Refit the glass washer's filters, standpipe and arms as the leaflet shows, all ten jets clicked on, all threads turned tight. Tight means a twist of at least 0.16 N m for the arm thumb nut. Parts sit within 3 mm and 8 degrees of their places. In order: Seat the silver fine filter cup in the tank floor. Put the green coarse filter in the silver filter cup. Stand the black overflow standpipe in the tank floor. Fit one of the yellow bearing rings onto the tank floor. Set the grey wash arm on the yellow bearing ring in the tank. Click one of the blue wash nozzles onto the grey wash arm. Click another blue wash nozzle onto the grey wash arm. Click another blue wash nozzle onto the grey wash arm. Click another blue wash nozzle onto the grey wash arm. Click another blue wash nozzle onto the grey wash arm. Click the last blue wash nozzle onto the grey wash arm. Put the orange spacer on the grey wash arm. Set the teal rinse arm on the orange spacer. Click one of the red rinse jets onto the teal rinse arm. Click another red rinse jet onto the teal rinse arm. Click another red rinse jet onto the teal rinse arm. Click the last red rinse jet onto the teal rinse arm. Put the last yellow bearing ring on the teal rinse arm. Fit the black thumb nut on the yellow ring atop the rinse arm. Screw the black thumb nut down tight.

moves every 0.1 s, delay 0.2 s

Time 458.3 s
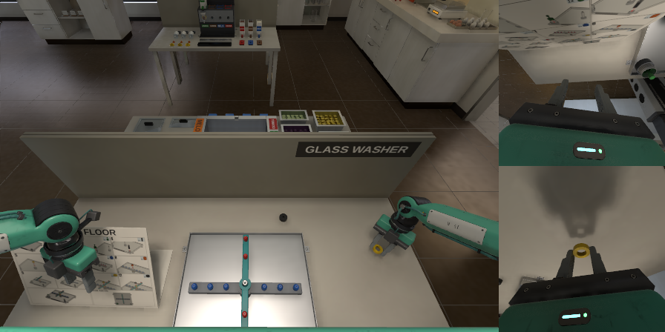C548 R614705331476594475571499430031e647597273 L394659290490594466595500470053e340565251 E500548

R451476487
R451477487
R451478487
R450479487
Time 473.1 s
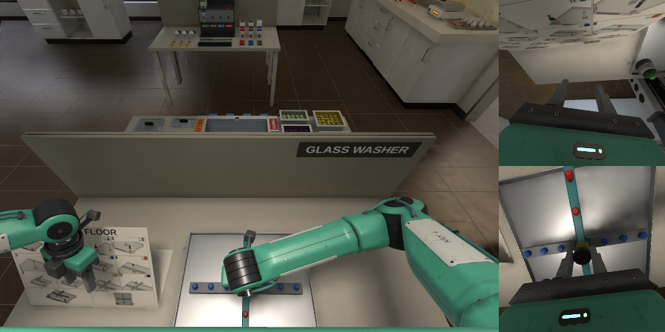C548 R498682299502598517600498501033e587617312 L394660290490594466595499470053e341565251 E500548

R501496506
R501498510
R501499508
hold
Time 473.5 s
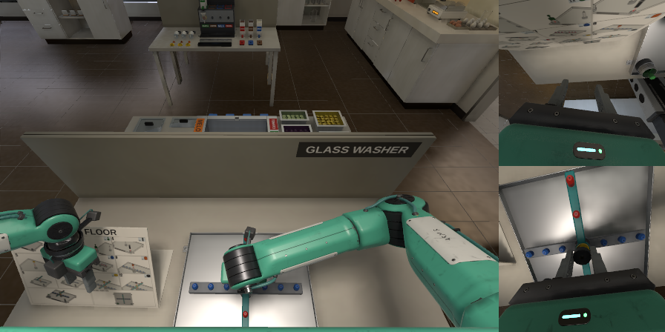C548 R498680301502598517600498501033e587616313 L394660290490594466595499470053e341565251 E500548

hold
hold
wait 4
R501500497496500500500
R501500494491500501500
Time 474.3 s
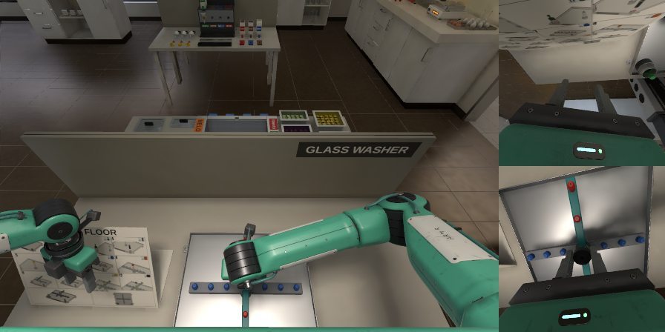C548 R498680303502598517600498501033e587615314 L394660290490594466595499470053e341565251 E500548

R501500493487500502500
R502500492486500502500e507502496
R502499493488500501500e505503496
R501500494490500501500
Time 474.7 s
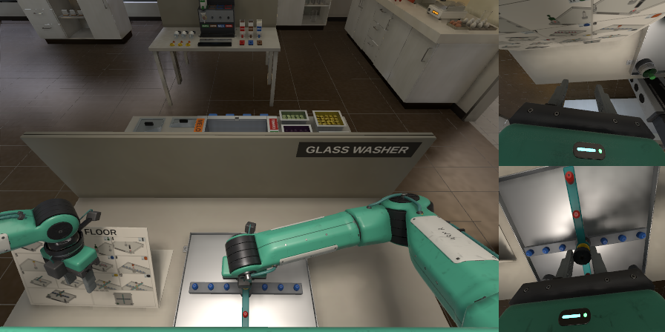C548 R498680301501600505600499501033e589615313 L394660290490594466595499470053e341565251 E500548

R501504497
R501507498
R501509499
R501510499
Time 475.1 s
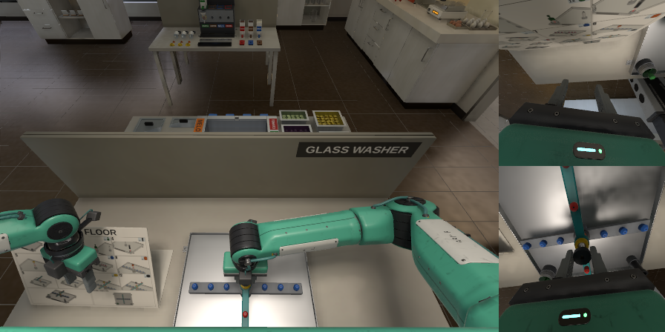C548 R498681299499600491600501501033e591616312 L394660290490594466595499470053e341565251 E500548

R501506499
hold
hold
hold
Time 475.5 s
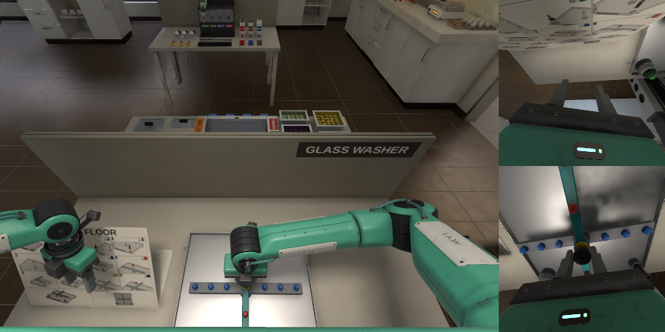C548 R498685299499600491600501501033e591617311 L394660290490594466595499470053e341565251 E500548

hold
R501498497499504500500
R501498497499523498500
R501498497499542496500
R501499498499551496500
